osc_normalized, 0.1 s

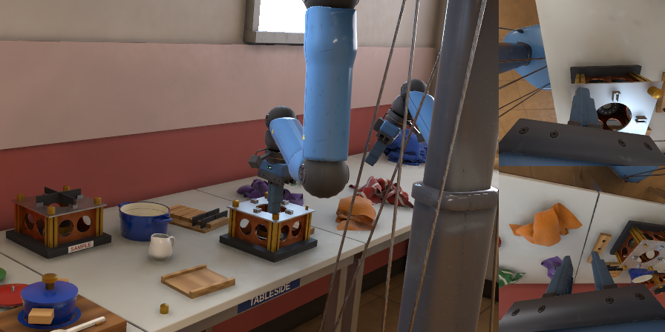R 417 -212 229, 32 28 -91, -67 74 0, 34. L 326 156 136, 0 0 -100, 99 17 0, 0. Base. Camera -1047 978 613, 86 -46 -23, -46 -89 7

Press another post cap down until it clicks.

[0.000, 0.000, 0.000, 0.000, 0.000, 0.000, 0.28, 0.028, 0.089, -0.017, 0.000, 0.002, 0.218, 0.68, 0.000, 0.000, 0.000]
